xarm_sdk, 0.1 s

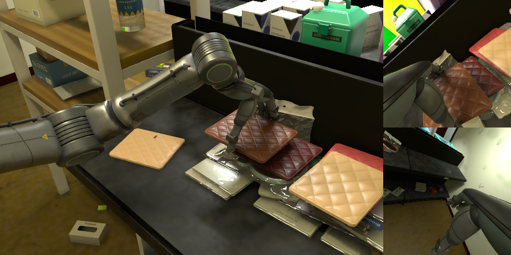R 568 -451 340, 0 0 -100, 100 0 0, 114, tips 18 -13 147, 25 124 148, 5 125 149, -15 125 145, -33 123 122. L 711 686 124, -4 0 -100, -68 -73 3, 114, tips 18 22 142, 25 -135 143, 5 -133 146, -14 -134 140, -33 -122 123. Camera 631 -45 629, -7 83 -55, 100 4 -7
right.set_servo_cartesian([568.1, -450.7, 339.8, -179.8, 0.0, 90.0])
right.set_gripper_position(850)
right.move_thumb(17.7, -12.6, 147.0)
right.move_index(25.1, 124.1, 148.4)
right.move_middle(4.7, 124.6, 149.1)
right.move_ring(-14.9, 125.1, 144.7)
right.move_little(-33.4, 122.9, 122.4)
left.set_servo_cartesian([710.8, 686.4, 123.7, 178.3, 1.6, -43.1])
left.set_gripper_position(850)
left.move_thumb(17.9, 21.9, 141.9)
left.move_index(25.4, -135.3, 143.1)
left.move_middle(4.9, -132.7, 145.8)
left.move_ring(-14.3, -133.5, 140.2)
left.move_little(-33.5, -122.2, 122.7)

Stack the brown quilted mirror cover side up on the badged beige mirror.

right.set_servo_cartesian([568.0, -450.8, 339.8, -179.9, 0.0, 90.0])
left.set_servo_cartesian([645.8, 708.0, 115.9, 177.7, 1.1, -38.6])
left.move_thumb(15.2, 8.5, 144.7)
left.move_index(24.4, -117.3, 149.1)
left.move_middle(4.9, -123.0, 147.7)
left.move_ring(-14.7, -131.2, 141.3)
left.move_little(-33.5, -122.5, 122.5)
